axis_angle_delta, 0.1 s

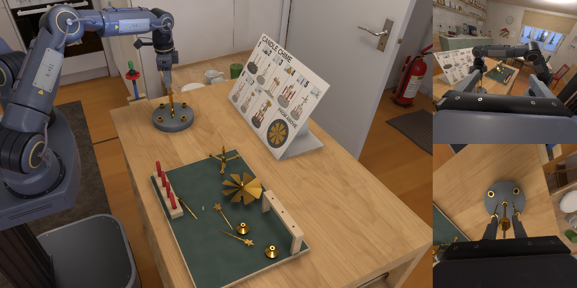R 544 49 175, 1 -1 -100, 40 92 -1, 32. L 286 294 459, 36 -93 -9, -92 -37 13, 110. Base. Camera 260 -1010 827, 30 68 -66, 91 -42 -1

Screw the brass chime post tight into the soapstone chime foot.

right position: -0.1 -0.1 0.0; rotation: 0.00 0.00 1.00 27.5
left position: 0.0 -0.1 0.0; rotation: 0.42 -0.09 -0.90 0.3
base: 0.0 0.0 0.0
